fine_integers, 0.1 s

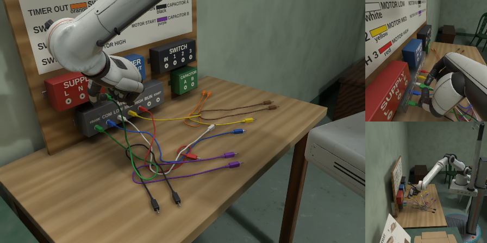R 594 490 155, 52 16 -84, 30 -95 0, 0, tips 25 51 154, 26 79 157, 9 65 88, -15 62 78, -32 60 71. Base. Camera -189 637 497, 79 -37 -48, -44 -90 -4
59432,49029,15539,-29027,-4481,-8518,0,2522,5110,15433,2593,7879,15679,935,6469,8751,-1477,6197,7793,-3210,6023,7089,0,0,0

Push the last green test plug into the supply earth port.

59435,49041,15544,-29027,-4523,-8494,0,2639,5924,15019,2767,6921,15168,934,6360,8793,-1517,6226,7758,-3099,5991,7206,3,8,2
